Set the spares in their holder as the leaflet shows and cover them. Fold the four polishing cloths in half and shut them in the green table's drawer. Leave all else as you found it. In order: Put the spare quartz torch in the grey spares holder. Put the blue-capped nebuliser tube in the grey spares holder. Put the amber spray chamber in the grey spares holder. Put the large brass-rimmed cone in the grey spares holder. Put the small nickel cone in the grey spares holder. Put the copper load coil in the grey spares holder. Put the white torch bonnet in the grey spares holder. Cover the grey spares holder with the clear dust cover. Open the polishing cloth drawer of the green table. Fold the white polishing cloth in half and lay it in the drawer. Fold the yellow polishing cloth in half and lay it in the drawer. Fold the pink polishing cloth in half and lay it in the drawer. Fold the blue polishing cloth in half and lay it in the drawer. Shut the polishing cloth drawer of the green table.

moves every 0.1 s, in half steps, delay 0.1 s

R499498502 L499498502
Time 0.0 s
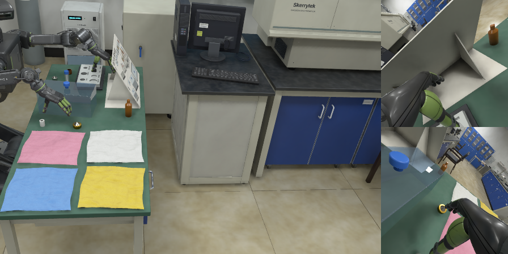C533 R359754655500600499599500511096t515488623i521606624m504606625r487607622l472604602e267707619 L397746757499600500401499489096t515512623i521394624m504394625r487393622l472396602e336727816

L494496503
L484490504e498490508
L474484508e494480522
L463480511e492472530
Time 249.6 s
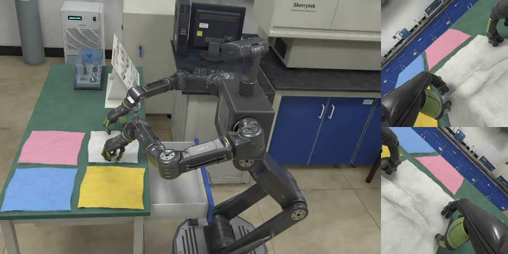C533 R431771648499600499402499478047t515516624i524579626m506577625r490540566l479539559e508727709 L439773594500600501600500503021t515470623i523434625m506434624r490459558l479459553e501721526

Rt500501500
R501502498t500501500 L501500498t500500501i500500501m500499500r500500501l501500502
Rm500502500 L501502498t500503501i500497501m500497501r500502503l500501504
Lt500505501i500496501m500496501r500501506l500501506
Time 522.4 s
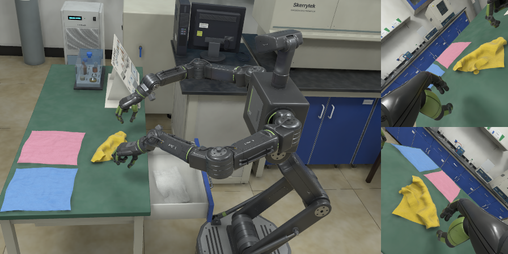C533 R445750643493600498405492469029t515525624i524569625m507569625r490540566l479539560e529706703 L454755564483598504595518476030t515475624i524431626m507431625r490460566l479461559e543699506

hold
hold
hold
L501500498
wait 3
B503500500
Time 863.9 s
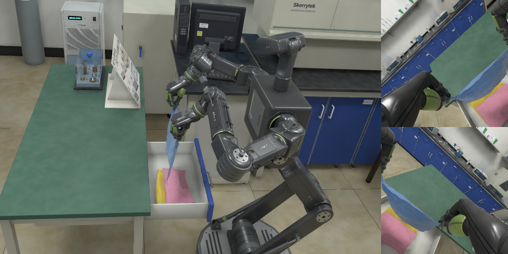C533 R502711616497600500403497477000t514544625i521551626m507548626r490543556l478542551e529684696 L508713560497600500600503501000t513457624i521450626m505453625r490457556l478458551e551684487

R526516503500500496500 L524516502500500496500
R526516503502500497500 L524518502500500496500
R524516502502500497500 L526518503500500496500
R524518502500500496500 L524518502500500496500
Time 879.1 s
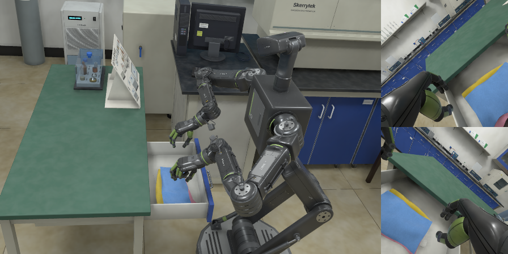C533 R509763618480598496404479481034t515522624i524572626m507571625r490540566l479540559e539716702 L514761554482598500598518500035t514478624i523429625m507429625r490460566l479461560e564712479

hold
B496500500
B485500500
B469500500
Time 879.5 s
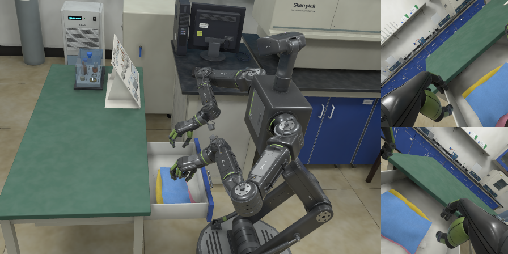C533 R509763618480598496404479481034t515522624i524572626m507571625r490540566l479540559e540717702 L514761554482598500598518500035t514478624i523429625m507429625r490460566l479461560e565712479

L511494502 B456500500
B448500499
B446500499
B450500500
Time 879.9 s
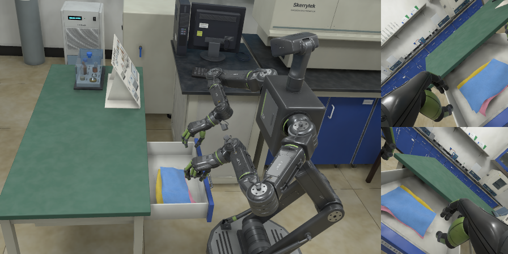C533 R527763621479598496404479481034t515522624i524572626m507571625r490540566l479540559e557717704 L532760556482598500598518500035t514478624i523428625m507429625r490460566l479461560e581712481

B461500500
B475500500
hold
hold
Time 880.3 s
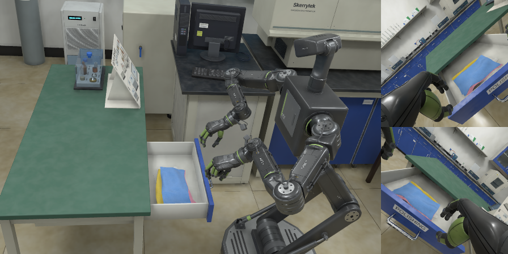C533 R546763623479598496404479481034t515522624i524572626m507571625r490540566l479540559e574717707 L550760559482598500598518500035t514478624i523429625m507429625r490460566l479461560e599712484

hold
hold
hold
hold
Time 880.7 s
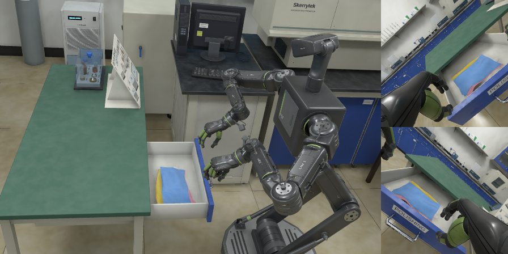C533 R543763623480598496404479481034t515522624i524572626m507571625r490540566l479540559e574717706 L548761559483598500598517500035t514478624i523428625m507429625r490460566l479461560e599712484

hold
hold
hold
hold
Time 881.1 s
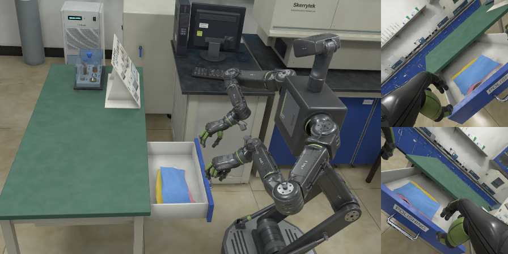C533 R545763623480598496404479481034t515522624i524572626m507571625r490540566l479540559e574717707 L549761559482598500598518500035t514478624i523428625m507429625r490460566l479461560e599712484

R507500500500500504500
R514504499499500506500
R521510496498502511500
R525514494498502515500
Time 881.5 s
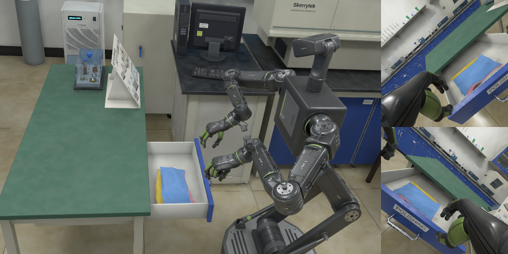C533 R546764623477597495405477481034t515522624i524572626m507571625r490540566l479540559e575718706 L549761559482598500598518500035t514478624i523428625m507429625r490460566l479461560e599712484

R528518491496502519500
R531520490495502520500
R531522490497502521500
R529522489497502521500
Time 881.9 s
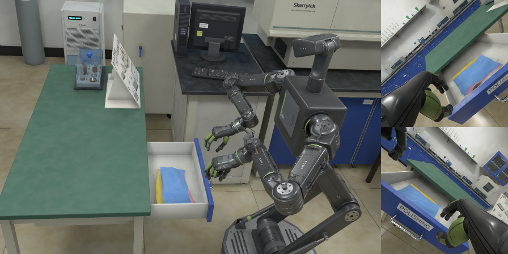C533 R550768621465593493408464483034t515522624i524572626m507571625r490540566l479540559e577726704 L549761559482598500598518500035t514478624i523428625m507429625r490460566l479461560e599712484

R528522488497502521500e510538476
R526524487497502521500e509538473
R525524485497502521500
R526526483497502521500
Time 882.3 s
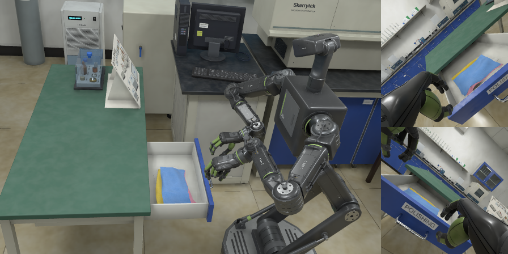C533 R556773618450586492415449486034t515522624i524572626m507571625r490540566l479540559e580735699 L549761559482598500598518500035t514478624i523428625m507429625r490460566l479461560e599712484

R524526482497500521500e526546476
R524528482497500521500e537548480
R522528483497502521500e543546481
R517528482495502520500e543542481
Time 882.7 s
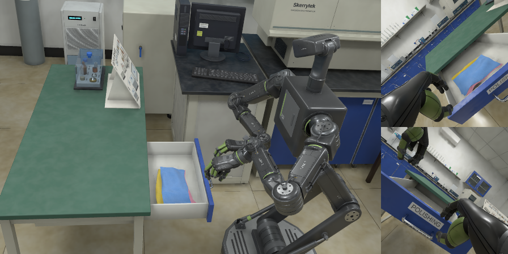C533 R560779614437577491424436488034t515522624i524572626m507571625r490540566l479540559e585745693 L549761559482598500598518500035t514478624i523428625m507429625r490460566l479461560e599712484

R514530480495500520500e542538483
R510530483498500520500e539534481
R503530483498502520500e526528476
R497530482496502519500
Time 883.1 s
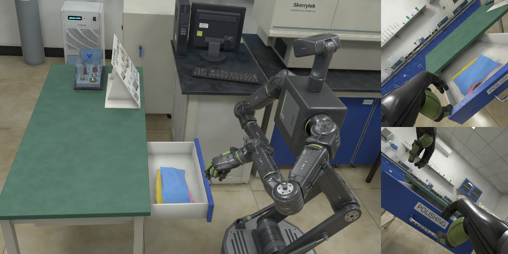C533 R562785610426566490435425490034t515522624i524572626m507571625r490540566l479540559e594754689 L549761559482598500598518500035t514478624i523428625m507429625r490460566l479461560e599712484

R489530482496502519500
R483532485498500515500e513518473
R481528489498500511500
R481524493500500504500i500499500
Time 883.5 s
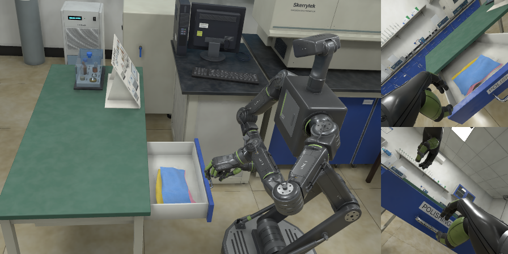C533 R560791607418556489445417493034t515522624i524572626m507571625r490540566l479540559e597758682 L549761558482598500598518500035t514478624i523428625m507429625r490460566l479461560e599712484

R477522496
R474520497500500500500t500501500i500498500m500499500
R473516498i500499500
R475512499
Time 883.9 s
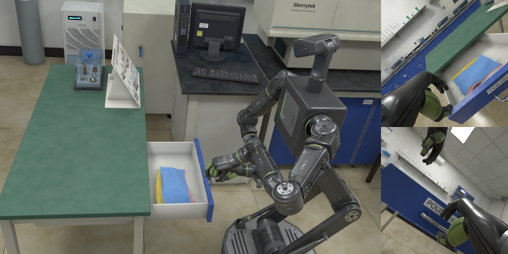C533 R554797605416553489448415493033t515522624i524570626m507571625r490540566l479540559e597759679 L549761559482598500598518500035t514478624i523428625m507429625r490460566l479461560e599712484

R482508499i500501500
R488506500
R494502499
hold
